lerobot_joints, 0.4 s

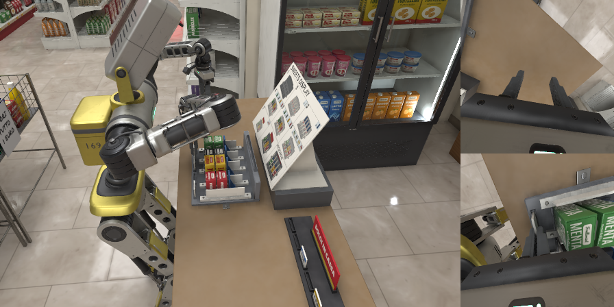R joints 105 -14 -106 106 -81 67 27, 222 118 54, 0 0 -100, 100 0 0, 3. L joints 101 99 -87 127 -83 102 -130, 278 404 151, 0 0 -100, -37 93 0, 53. Torso joints 408. Base. Camera 276 -941 844, 7 79 -61, 100 -9 -1
{"right_j1.pos": 104.8, "right_j2.pos": -14.2, "right_j3.pos": -105.8, "right_j4.pos": 106.5, "right_j5.pos": -80.9, "right_j6.pos": 67.5, "right_j7.pos": 26.8, "right_grip.pos": 2, "left_j1.pos": 101.0, "left_j2.pos": 99.4, "left_j3.pos": -87.0, "left_j4.pos": 126.9, "left_j5.pos": -82.9, "left_j6.pos": 102.1, "left_j7.pos": -130.1, "left_grip.pos": 48, "t1.pos": 407.8, "forward.pos": 0.0, "left.pos": 0.0, "turn_left.pos": 0.0}

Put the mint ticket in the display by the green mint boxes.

{"right_j1.pos": 104.3, "right_j2.pos": -14.7, "right_j3.pos": -106.5, "right_j4.pos": 106.1, "right_j5.pos": -81.4, "right_j6.pos": 67.2, "right_j7.pos": 26.9, "right_grip.pos": 0, "left_j1.pos": 101.0, "left_j2.pos": 99.4, "left_j3.pos": -87.0, "left_j4.pos": 126.9, "left_j5.pos": -82.9, "left_j6.pos": 102.2, "left_j7.pos": -130.1, "left_grip.pos": 48, "t1.pos": 407.6, "forward.pos": -0.2, "left.pos": 0.0, "turn_left.pos": 0.0}
